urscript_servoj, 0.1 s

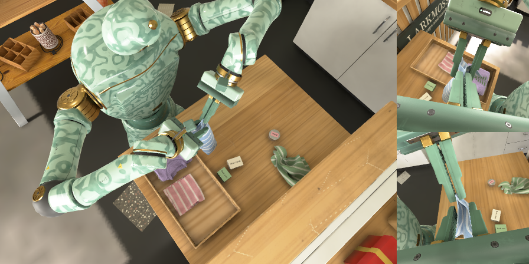R joints 124 43 -78 108 -69 70 -43, 471 -26 368, -2 79 -62, 100 2 0, 22. L joints 143 36 -92 105 -66 67 -30, 469 -3 398, 10 -69 -71, -99 -14 0, 2. Torso joints 181. Base. Camera 648 -203 1011, -25 24 -94, 71 71 -1
servoj([2.1613, 0.7511, -1.3609, 1.8854, -1.2098, 1.2237, -0.7479]) # right
rq_move(203) # right
servoj([2.4898, 0.6254, -1.5996, 1.8359, -1.1588, 1.1621, -0.5161]) # left
rq_move(250) # left
set_torso([0.181])
set_base([0.000, 0.000, 0.0000])

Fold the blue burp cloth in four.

servoj([2.1583, 0.7532, -1.3593, 1.8886, -1.2104, 1.2180, -0.7477]) # right
rq_move(215) # right
servoj([2.4899, 0.6259, -1.5996, 1.8365, -1.1587, 1.1618, -0.5150]) # left
rq_move(253) # left
set_base([0.000, 0.000, -0.0001])
